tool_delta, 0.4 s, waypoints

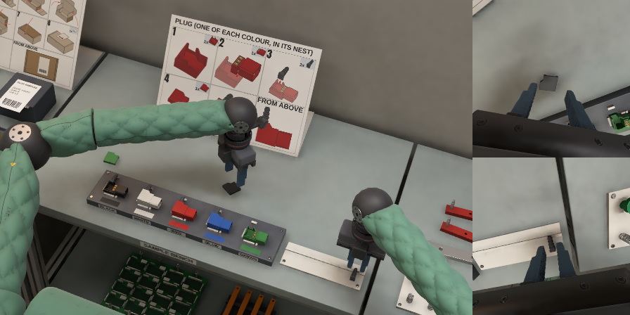R 351 1480 1062, 0 100 0, 93 0 -36, 20. L 63 1473 1328, 0 100 0, 50 0 -87, 49. Base. Camera 1532, 3 73 69, 100 -5 0

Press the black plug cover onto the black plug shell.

R500500500 L501495515500500494500 B500500500
